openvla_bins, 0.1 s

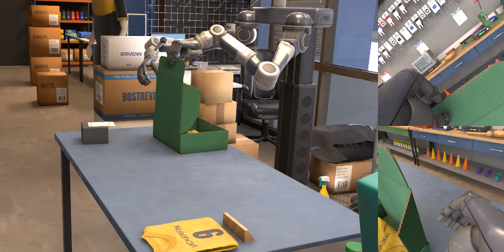R -165 -213 2281, 40 88 -24, -68 12 -72, 50, tips 15 14 125, 21 80 125, 4 79 125, -13 80 122, -28 81 109. L -76 -269 2063, -50 86 -2, 76 45 47, 0, tips 15 -35 124, 21 -50 125, 5 -50 124, -13 -50 122, -28 -54 109. Base. Camera 1385, 3 -97 -23

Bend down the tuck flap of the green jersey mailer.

128 128 128 128 128 128 133 128 128 128 128 128 128 128 128 128 128 128 128 128 128 128 130 128 129 124 126 137 1 128 128 128 128 128 128 128 128 128 128 128 128 128 128 128 128 128 128
